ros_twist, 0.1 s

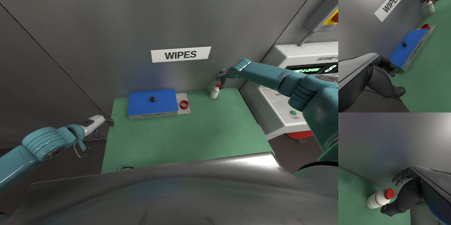R 606 -408 131, 0 0 -100, 97 -26 0, 68, tips 15 5 125, 24 88 126, 7 87 126. L 332 250 179, 9 -3 -100, -93 35 -9, 40, tips 15 -19 124, 24 -75 125, 7 -75 125. Base. Head -7 58. Camera 94 -8 667, 52 -6 -85, -12 -99 0

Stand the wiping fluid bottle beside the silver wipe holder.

right_twist: {linear: {x: 0.000, y: -0.001, z: -0.087}, angular: {x: 0.00, y: 0.00, z: 0.00}}
right_gripper: {position: 0.061}
right_thumb: {thumb_x: 0.000, thumb_y: 0.000, thumb_z: 0.000}
right_index: {index_x: 0.000, index_y: -0.009, index_z: 0.000}
right_middle: {middle_x: 0.000, middle_y: -0.015, middle_z: 0.000}
left_twist: {linear: {x: 0.000, y: 0.000, z: 0.000}, angular: {x: 0.00, y: 0.00, z: 0.00}}
left_gripper: {position: 0.041}
left_thumb: {thumb_x: 0.000, thumb_y: 0.000, thumb_z: 0.000}
left_index: {index_x: 0.000, index_y: 0.000, index_z: 0.000}
left_middle: {middle_x: 0.000, middle_y: 0.000, middle_z: 0.000}
cmd_vel: {linear: {x: 0.000, y: 0.000}, angular: {z: 0.00}}
head: {pan: 0.00, tilt: 0.00}
